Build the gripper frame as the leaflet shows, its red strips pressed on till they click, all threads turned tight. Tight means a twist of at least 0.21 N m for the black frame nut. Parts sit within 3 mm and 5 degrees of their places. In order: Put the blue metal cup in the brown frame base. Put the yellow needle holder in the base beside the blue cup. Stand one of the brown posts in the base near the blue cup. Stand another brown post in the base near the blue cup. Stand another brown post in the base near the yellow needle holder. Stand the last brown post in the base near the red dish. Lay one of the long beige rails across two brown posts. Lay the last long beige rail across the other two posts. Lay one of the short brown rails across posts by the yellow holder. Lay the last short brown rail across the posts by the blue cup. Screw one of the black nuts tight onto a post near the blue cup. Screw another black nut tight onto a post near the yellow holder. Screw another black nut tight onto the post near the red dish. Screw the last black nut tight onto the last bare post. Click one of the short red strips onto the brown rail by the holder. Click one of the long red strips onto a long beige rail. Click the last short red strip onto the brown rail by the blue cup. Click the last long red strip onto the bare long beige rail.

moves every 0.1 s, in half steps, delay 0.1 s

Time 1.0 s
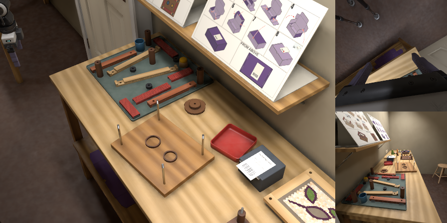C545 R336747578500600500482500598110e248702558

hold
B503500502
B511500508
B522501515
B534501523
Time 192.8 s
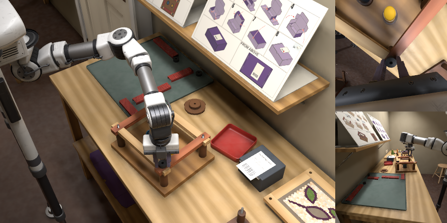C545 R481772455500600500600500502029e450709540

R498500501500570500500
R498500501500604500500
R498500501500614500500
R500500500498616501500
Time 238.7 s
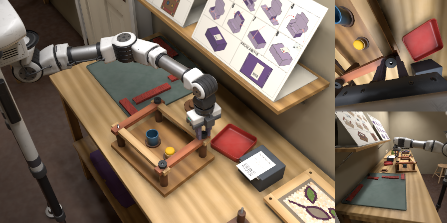C545 R517773486500600500588500548027e451719548

R500500500500568500500
R500500500500602500500
R500500500500614500500
R501500502500616500500
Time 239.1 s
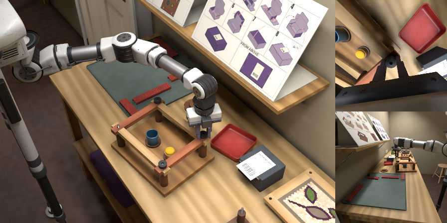C545 R517773486500600500600500509027e451719548

R501500502500616500500
R501500502500616500500
R503500501500616500500
R503498501500616500500
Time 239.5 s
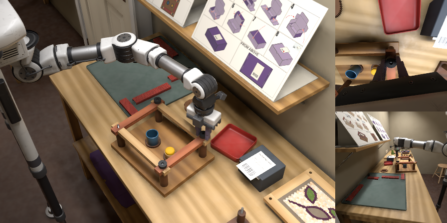C545 R517773486500600500573500432027e451719548

R503498501500616500500
R503498501500616500500
R503498501500616500500
R502498499500616500500
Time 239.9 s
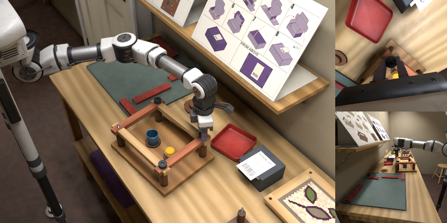C545 R517773486500600500499500400027e451720548

R502498499500616500500
R502498499500616500500
R502498499500616500500
R502498499500618500500
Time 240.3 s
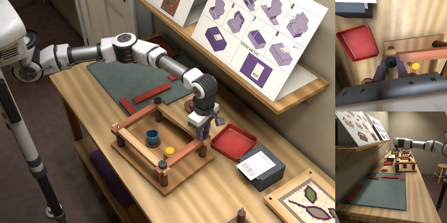C545 R517773486500600500425500434027e451720548

R502498499500618500500
R502498499500616500500
R502498499500616500500
R502498499500616500500
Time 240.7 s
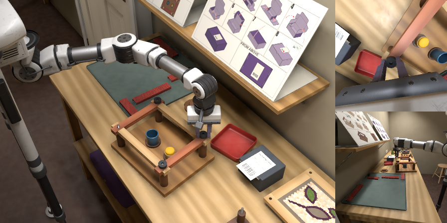C545 R517773486500600500401500512027e451720548

R501498497502616499500e501508497
R501498497502616499500
R499498498500616500500
R500498500500616500500
